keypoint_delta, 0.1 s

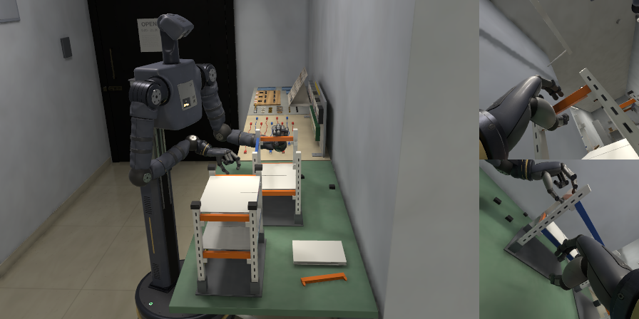R -63 751 1828, 44 85 -30, 88 -48 -7, 40, tips 15 20 124, 24 74 125, 6 74 125, -10 40 66, -22 39 60. L 146 627 1888, -7 2 -100, 0 100 2, 39, tips 15 -20 124, 24 -74 125, 7 -74 125, -10 -41 65, -21 -40 59. Base. Camera 903, -1 36 93, 100 4 0

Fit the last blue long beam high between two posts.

R498501497496502508490510508t500499500i500501500m500501499r500500500l500500500 L501499507t500500500i500500500m500500500r500501501l500500501 B500500500
